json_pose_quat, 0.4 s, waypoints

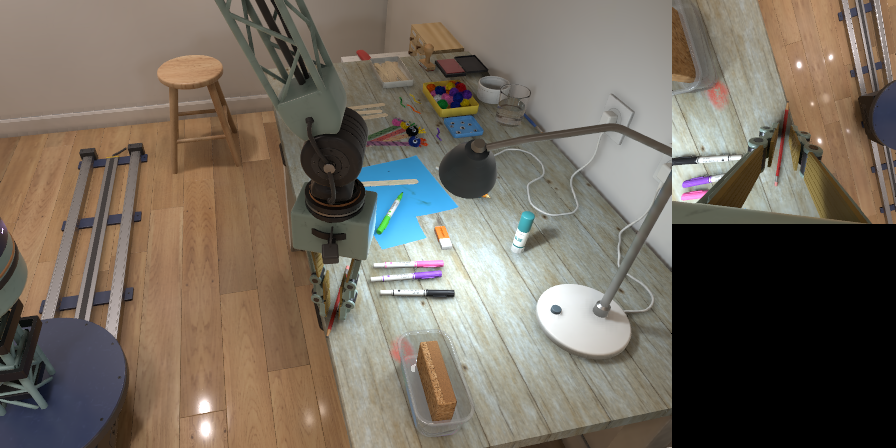R 770 -269 25, 0 0 -100, -91 41 0, 22. Camera 657 -858 766, 14 73 -67, 98 -19 0
{"arm": {"position": [0.770, -0.269, 0.025], "rotation": [0.002, 0.545, -0.838, 0.001], "gripper": 0.022}}

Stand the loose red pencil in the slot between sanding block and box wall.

{"arm": {"rotation": [0.002, 0.546, -0.838, 0.003], "gripper": 0.012}}
